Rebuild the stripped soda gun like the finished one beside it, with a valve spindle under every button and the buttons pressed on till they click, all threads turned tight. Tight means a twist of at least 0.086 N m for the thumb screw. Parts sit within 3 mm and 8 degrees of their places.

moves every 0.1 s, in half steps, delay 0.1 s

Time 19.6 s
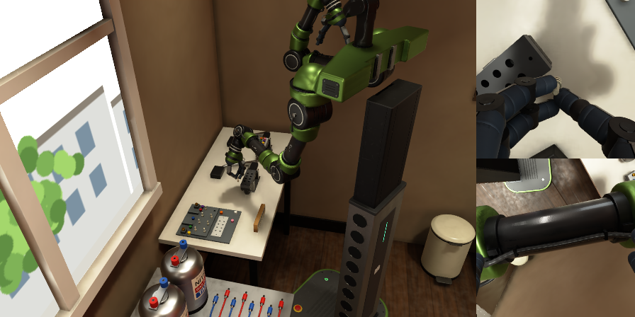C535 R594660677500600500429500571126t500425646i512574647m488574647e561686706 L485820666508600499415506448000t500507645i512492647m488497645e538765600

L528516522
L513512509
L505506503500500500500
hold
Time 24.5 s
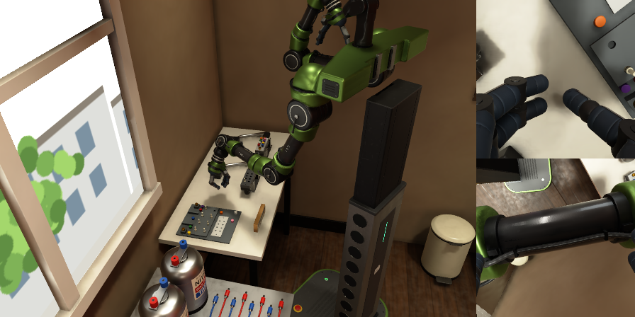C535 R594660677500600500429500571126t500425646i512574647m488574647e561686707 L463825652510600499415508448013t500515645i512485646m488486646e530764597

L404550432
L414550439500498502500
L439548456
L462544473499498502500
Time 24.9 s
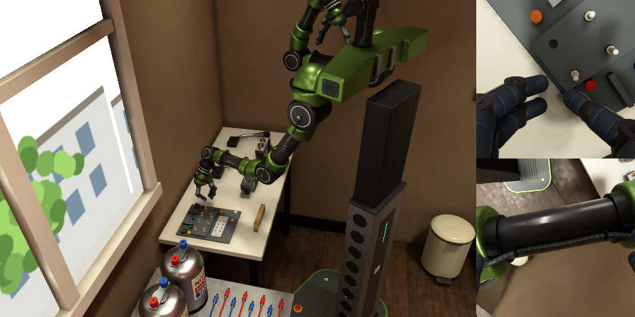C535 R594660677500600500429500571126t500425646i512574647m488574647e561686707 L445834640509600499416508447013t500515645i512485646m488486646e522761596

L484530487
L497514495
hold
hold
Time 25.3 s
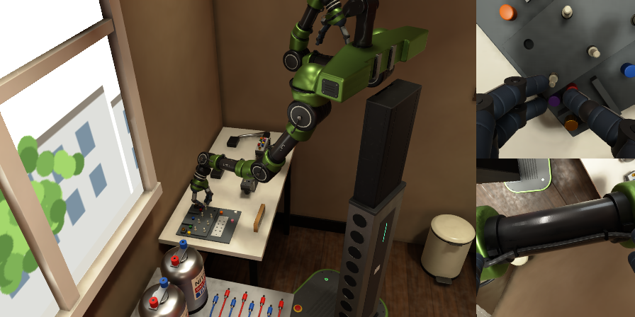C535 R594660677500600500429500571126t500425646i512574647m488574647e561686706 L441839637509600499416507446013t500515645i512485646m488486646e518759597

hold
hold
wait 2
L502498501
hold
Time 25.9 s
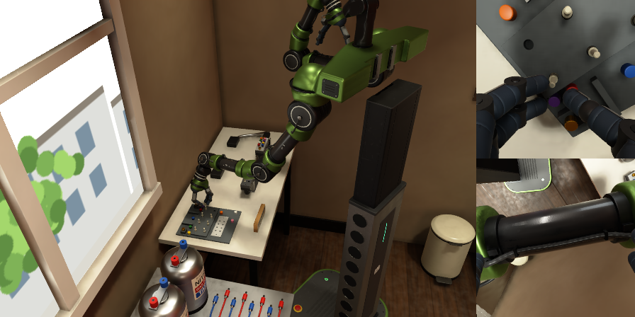C535 R594660677500600500429500571126t500425646i512574647m488574647e561686706 L441839637509600499416507446013t500515645i512485646m488486646e518759597

hold
hold
L502506500
L502516500
L504524499
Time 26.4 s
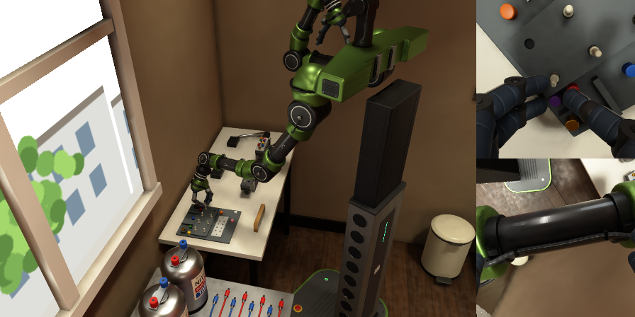C535 R594660677500600500429500571126t500425646i512574647m488574647e561686706 L441839638509600499416507446013t500515645i512485646m488486646e518759597

L502524500
L502516500
hold
hold
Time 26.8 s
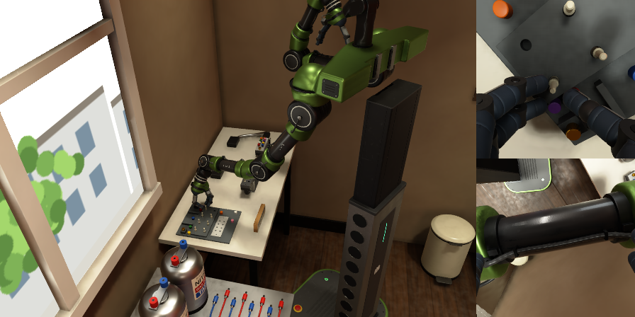C535 R594660677500600500429500571126t500425646i512574647m488574647e561686706 L441843638509600499416507446013t500515645i512485646m488486646e517758598

Lt500497500i500504500m500504500
Lt500496500m500505500
Li500505500
Lt500496500i500505500m500505500
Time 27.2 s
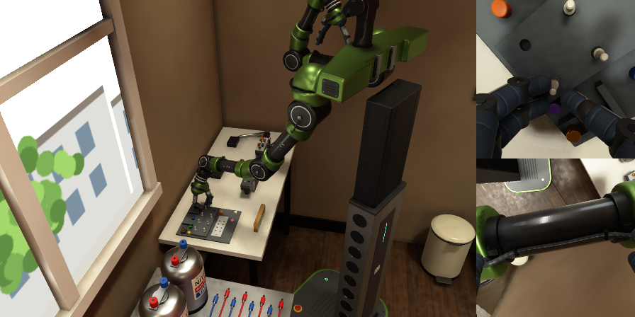C535 R594660677500600500429500571126t500425646i512574647m488574647e561686706 L441844638509600499416507446007t500512645i512488646m488489647e517758598

Lt500496500i500505500m500505500
Lt500496500i500505500m500505500
L504496499t500496500i500505500m500504500
L504482499t500499499i500502499m500501499
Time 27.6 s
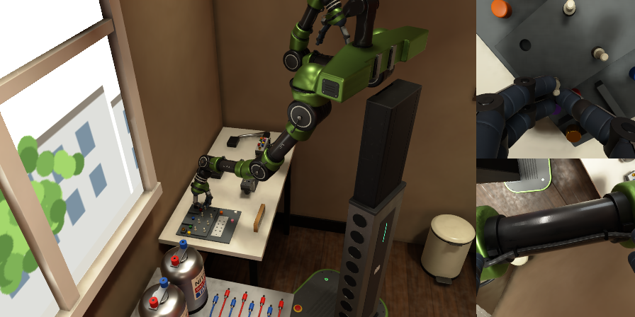C535 R594660677500600500429500571126t500425646i512574647m488574647e561686706 L441843638509600499416507446000t500509645i512492647m488494647e517758598

L506466500t500496497i500504497m500502498
L521450509500498500500t500495497i500505497m500503498
L541442523500494500500t500494498i500506498m500503499
L570436538500492500500i500506498
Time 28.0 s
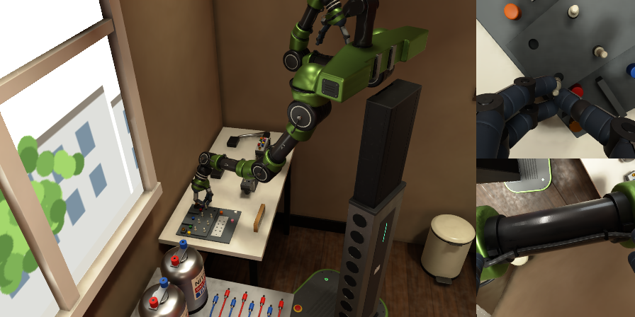C535 R594660677500600500429500571126t500425646i512574647m488574647e561686706 L442839638509600499416507446000t500508644i512492646m488496645e519759597

L591432551500490500500
L608434559500490500500i500507497m500502499
L615438563500490500500
L622450566500490498500
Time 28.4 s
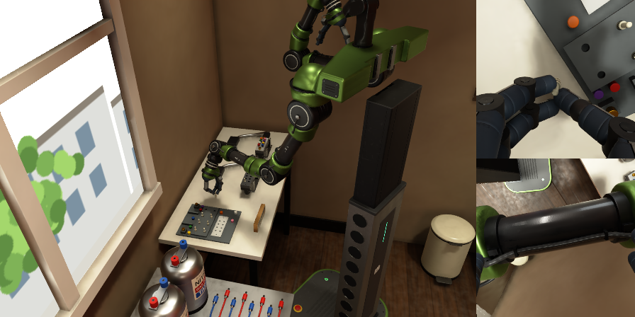C535 R594660677500600500429500571126t500425646i512574647m488574647e561686706 L457828647508600499419506441000t500507645i512492647m488497645e527763596

L625462567501490498500
L627476569501490498500
L627486569500490498500
L620494564500490498500
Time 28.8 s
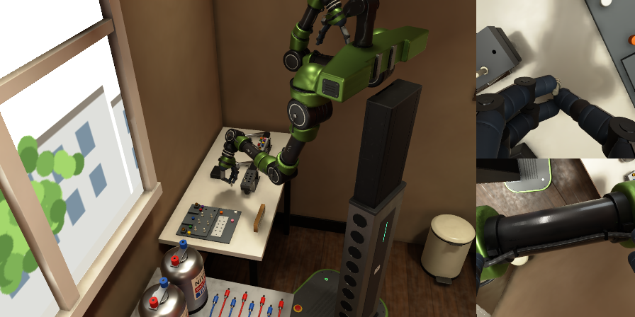C535 R594660677500600500429500571126t500425646i512574647m488574647e561686706 L478822659508600500423507437000t500507645i512492647m488497645e535765598

L606500558500492500500
L579508544500494500500
L553516528
L528516513501498498500
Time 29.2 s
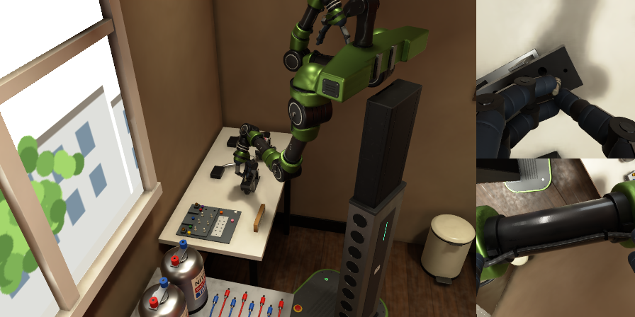C535 R595661677500600500429500571126t500425646i512574647m488574647e561686706 L494822668508600500426506434000t500507645i512492647m488497645e540764601

hold
hold
hold
hold
hold
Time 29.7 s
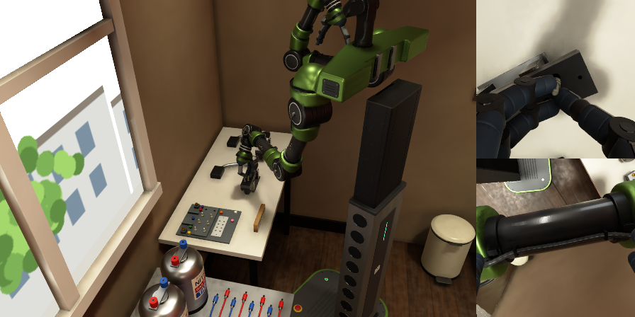C535 R594660677500600500429500571126t500425646i512574647m488574647e561686707 L496824670509600501426507433000t500507645i512492647m488497645e540764602

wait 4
L501502498496500499500t500496498i500508496
L504506499493500498500
L504508499493500498500
L504508499
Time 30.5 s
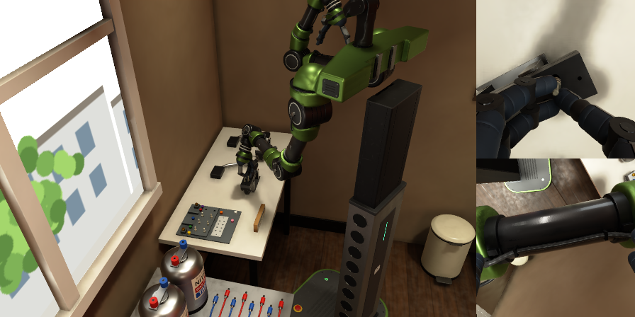C535 R595660677500600500429500571126t500425646i512574647m488574647e561686707 L496824670509600499426506433000t500507644i512493646m488497645e540764603

L501508498
L501508498
hold
hold
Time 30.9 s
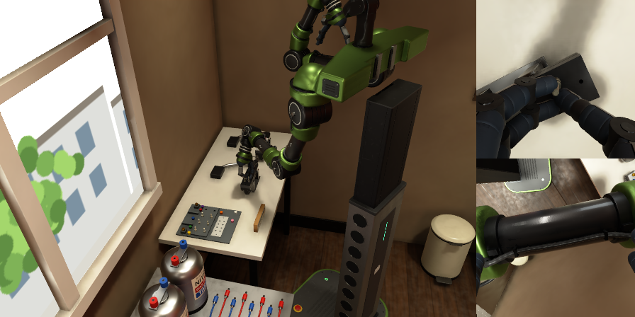C535 R595661677500600500429500571126t500425646i512574647m488574647e561686707 L497826670510599497426506433000t500507644i512493646m488497645e540763604

hold
hold
L501510498
L501520498t500497499i500505498
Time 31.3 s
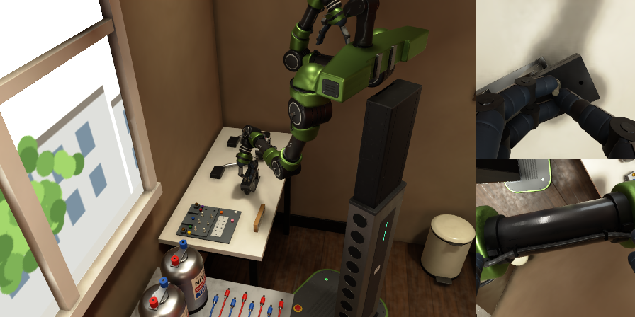C535 R595660677500600500429500571126t500425646i512574647m488574647e561686707 L497826670510599497426506433000t500507644i512493646m488497645e540763604

L501518498t500499500i500502500m500501500
Lt500501500i500499500m500499500
Lt500502500i500498500m500498500
Lt500504500i500497499m500496500
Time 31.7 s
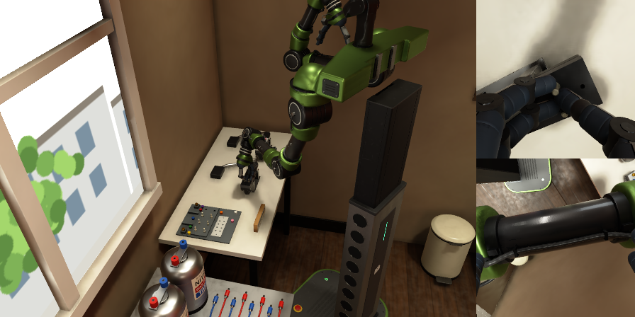C535 R595660677500600500429500571126t500425646i512574647m488574647e561686707 L497829670510599497426506433000t500508645i512492647m488497645e540763604

Lt500505500i500496499m500495500
Lt500506500i500495500m500492501
Lt500504500m500493501
Lm500494501
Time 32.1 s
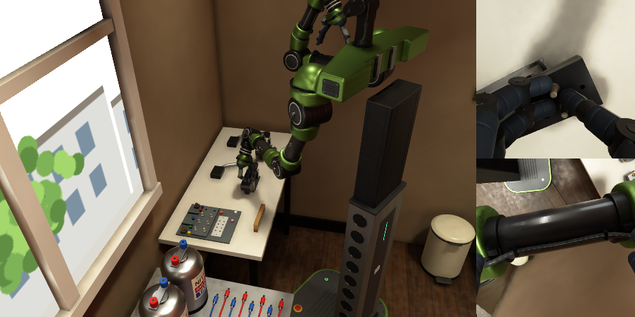C535 R595660677500600500429500571126t500425646i512574647m488574647e561686707 L497829670510599497426506433006t500513645i512488646m488492645e540763604

Lt500501501
L500496498
L500484498
L497470495
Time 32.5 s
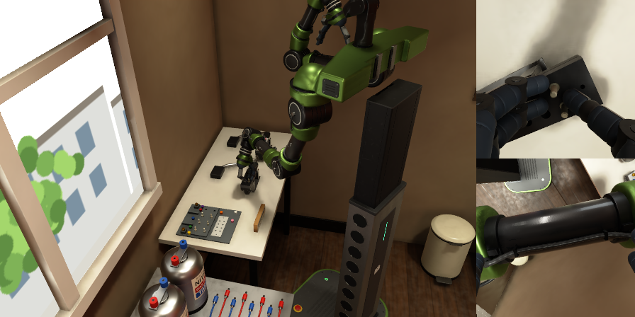C535 R595660677500600500429500571126t500425646i512574647m488574647e561686707 L497829670510599497426506433012t500515645i512486646m488486646e540763604

L485462483500506500500
L469462467500512500500
L447474445500518500500
L430486427502522500500
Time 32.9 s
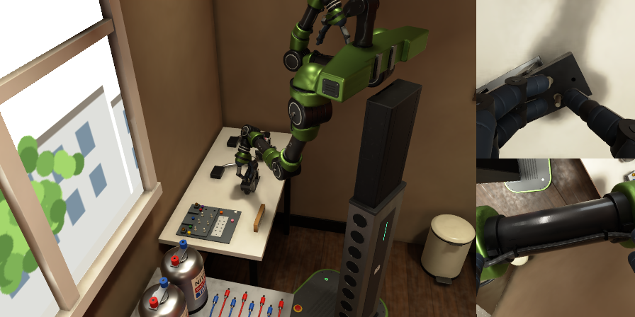C535 R595661677500600500429500571126t500425646i512574647m488574647e561686707 L494824668510599497424506435013t500516646i512486646m488486646e539764602

L417494416502524501500
L411500409502526501500
L408506406502526501500
L408512406502526501500
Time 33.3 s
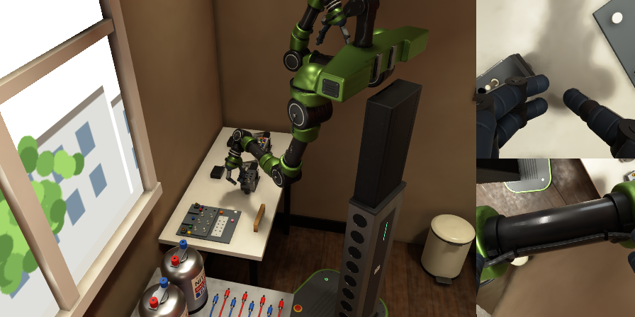C535 R595660677500600500429500571126t500425646i512574647m488574647e561686707 L482823655510599497416507446013t500516646i512486646m488486646e539767594

L410522407500528502500
L411530409500528502500
L413538411500528502500
L414544415502526501500
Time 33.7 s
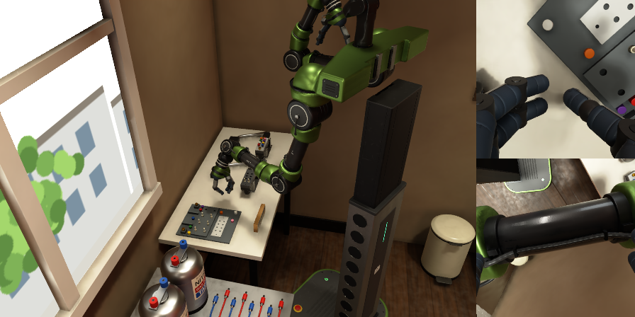C535 R594660677500600500429500571126t500425646i512574647m488574647e561686707 L467826640510599496409507459013t500516646i512486646m488486646e538768587

L422546421502524501500
L433544430503522503500
L455542452501516504500
L474540470500512502500
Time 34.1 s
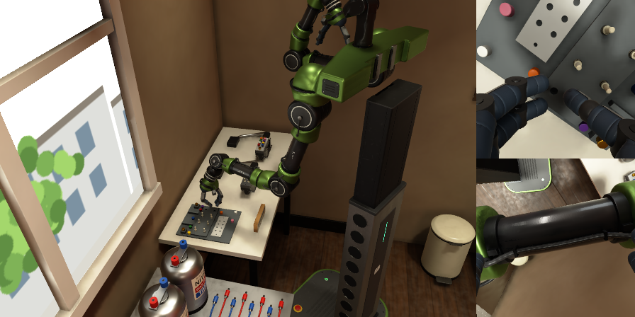C535 R594660677500600500429500571126t500425646i512574647m488574647e561686707 L453833627509600496404508473013t500516646i512486646m488486646e535768583

L490528486
L497514495
hold
hold
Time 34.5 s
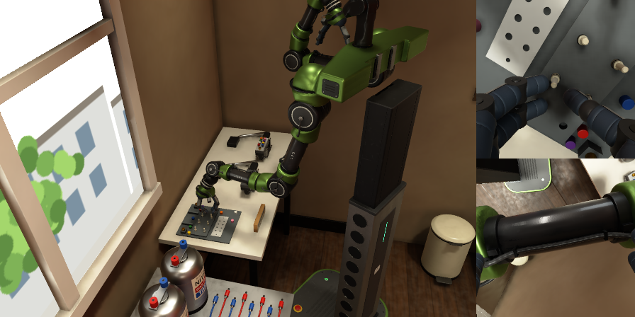C535 R594660677500600500429500571126t500425646i512574647m488574647e561686707 L449839623508600496403507478013t500516646i512486646m488486646e534768582

hold
L502508500
L502516501
L502522501
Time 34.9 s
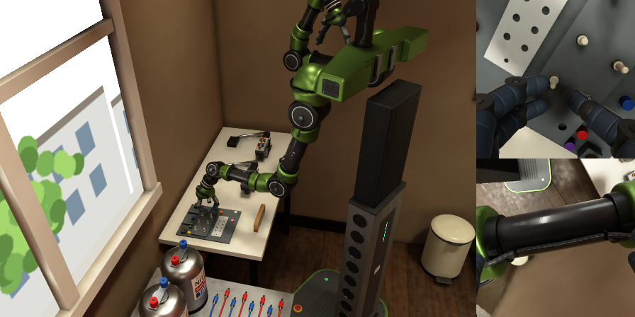C535 R594660677500600500429500571126t500425646i512574647m488574647e561686707 L449840623508600496403507478013t500516646i512486646m488486646e534768582

L502522501
L504516499
hold
hold
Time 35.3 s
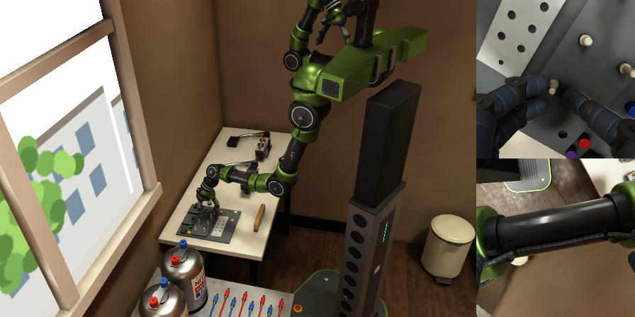C535 R594660677500600500429500571126t500425646i512574647m488574647e561686707 L449843623508600496403507478013t500516646i512486646m488486646e533768583

Lt500495500i500504500m500503500
L502500500i500505500m500504500
Lt500494500m500504500
Lt500494500i500505500m500504500
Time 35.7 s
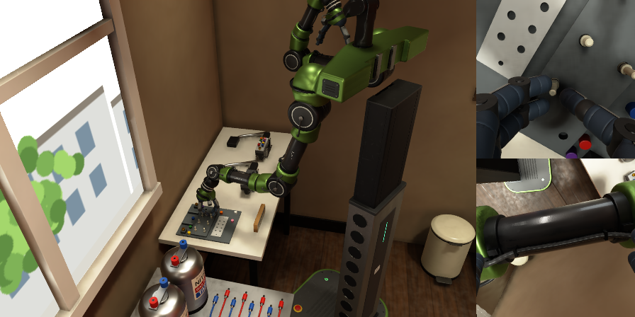C535 R594660677500600500429500571126t500425646i512574647m488574647e561686707 L450844623508600496403507478007t500512646i512488647m488488646e533768583

Lt500494500i500505500m500504500
Li500505500m500504500
Lt500500499i500500499m500505500
Lt500496498i500503498m500501499
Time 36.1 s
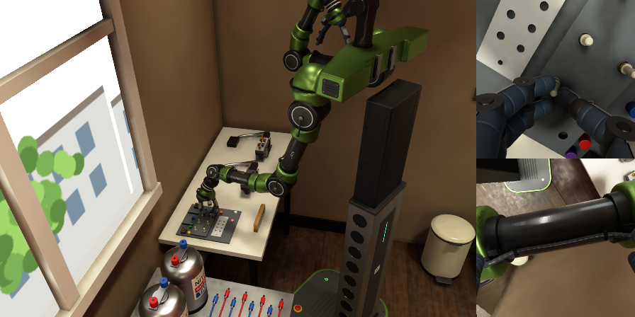C535 R594660677500600500429500571126t500425646i512574647m488574647e561686707 L449844623508600496403507478000t500507646i512491648m488493646e533768583

Lt500493497i500506498m500502499
Lt500491496i500507497m500502498
L502496500t500493497i500508497
L502482500
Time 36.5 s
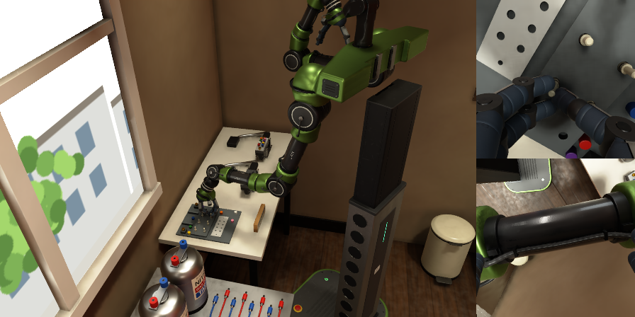C535 R594660677500600500429500571126t500425646i512574647m488574647e561686707 L449844623508600496403507478000t500505645i512491647m488495645e533768583

L504466501
L514452515
L529442532500502500500
L547434554500504500500
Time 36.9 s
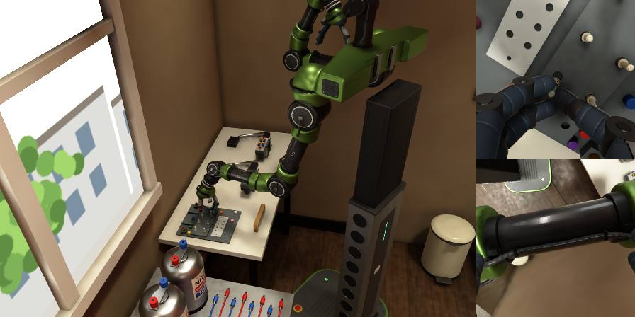C535 R594660677500600500429500571126t500425646i512574647m488574647e561686707 L450838624508600496403507478000t500505645i512491647m488495645e534768583

L562430573500506500500
L574430586
L581432593500506500500
L584440596
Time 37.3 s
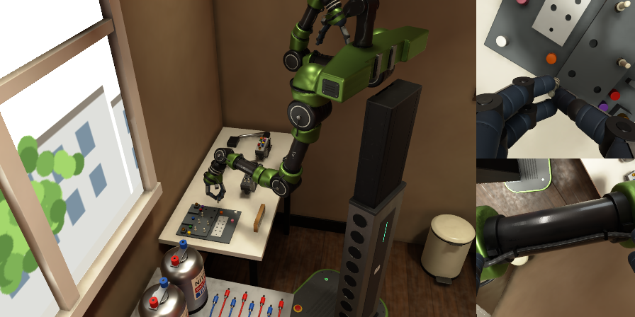C535 R594660677500600500429500571126t500425646i512574647m488574647e561686706 L460827637507600496402506481000t500505645i512491647m488495645e538769584

L587450599500506500500
L588464603
L589476607501504498500
L591486607501504498500
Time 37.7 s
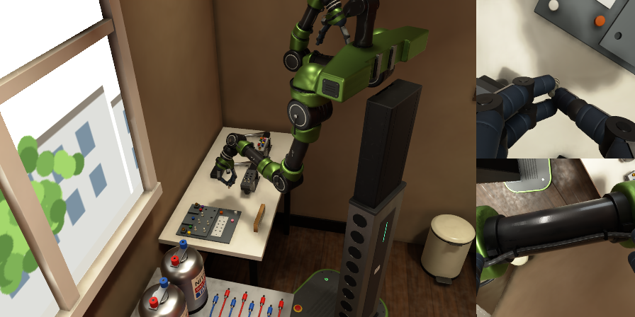C535 R594660677500600500429500571126t500425646i512574647m488574647e561686706 L474820654507600495402506484000t500505645i512491647m488495645e540768589

L591494607501506498500
L582502597
L570510581500504500500t500495498i500509496
L549522556
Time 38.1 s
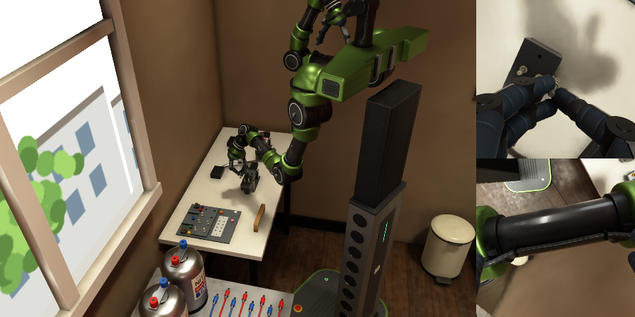C535 R594660677500600500429500571126t500425646i512574647m488574647e561686706 L487819669507600495401507486000t500505645i512491647m488495645e540766597

L531532533502502500500
L514528513
hold
hold
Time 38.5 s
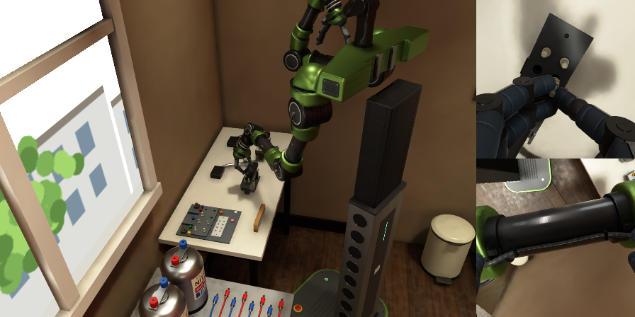C535 R595661677500600500429500571126t500425646i512574647m488574647e561686706 L493824677507600495401507487000t500505645i512491647m488495645e541764602

hold
hold
L503502497
L503506497
L503508497
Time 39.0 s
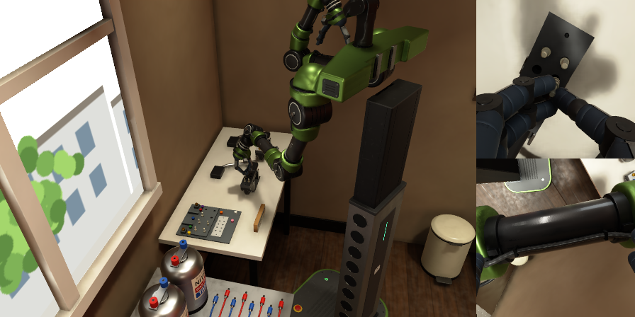C535 R595660677500600500429500571126t500425646i512574647m488574647e561686707 L493824677508600496401507487000t500505645i512491647m488495645e541764602

L501508498
L501508498
L501508498
hold
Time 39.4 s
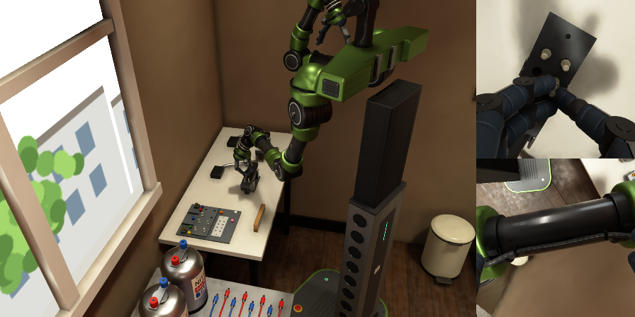C535 R595660677500600500429500571126t500425646i512574647m488574647e561686707 L493826677508600496401507488000t500505645i512491647m488495645e541764602

hold
hold
L500510498
L501520498t500496499i500507498
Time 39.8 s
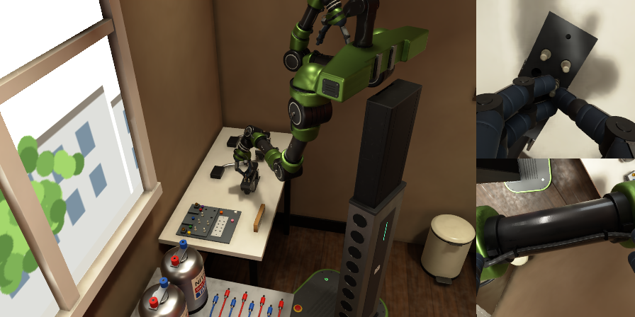C535 R595660677500600500429500571126t500425646i512574647m488574647e561686707 L493826677508600496401507488000t500505645i512491647m488495645e541764602

L501520498t500499500i500502499m500501500
Lt500501500i500499500m500499500
Lt500502500i500498500m500497500
Lt500503500i500497500m500496500
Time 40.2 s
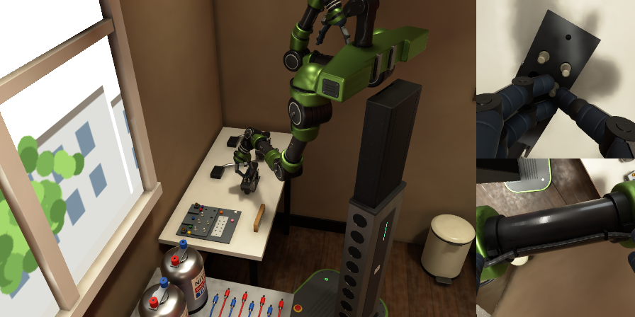C535 R595660677500600500429500571126t500425646i512574647m488574647e561686707 L493829677508600496401507487000t500506646i512490647m488495645e541764602

Lt500504500i500496500m500495500
Lt500509500i500494500m500494501
Lt500510500i500497500m500495501
Lt500510500m500496501
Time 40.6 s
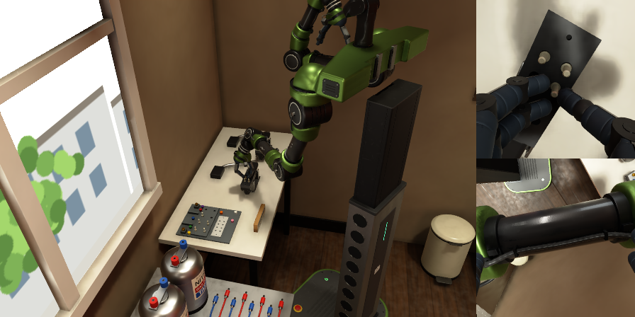C535 R595660677500600500429500571126t500425646i512574647m488574647e561686707 L493829677508600496401507488008t500512645i512485647m488489645e541764602

Lt500507500i500501500
L500494498t500501500
L499480496t500497500
L494466493500502500500
